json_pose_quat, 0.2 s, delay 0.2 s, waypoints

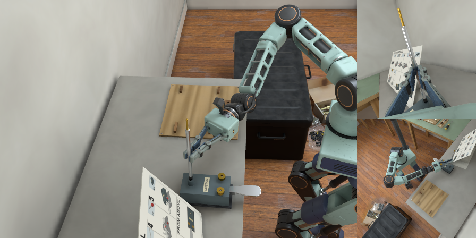R 454 362 1023, 30 96 1, 95 -30 2, 11. Base. Camera 113 1065 1957, 33 -63 -71, -92 -39 -9
{"arm": {"position": [0.454, 0.362, 1.023], "rotation": [0.415, -0.561, -0.424, -0.577], "gripper": 0.011}, "base": [0.000, 0.000, 0.000]}

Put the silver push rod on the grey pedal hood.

{"arm": {"position": [0.455, 0.363, 1.007], "rotation": [0.413, -0.564, -0.426, -0.574], "gripper": 0.000}}
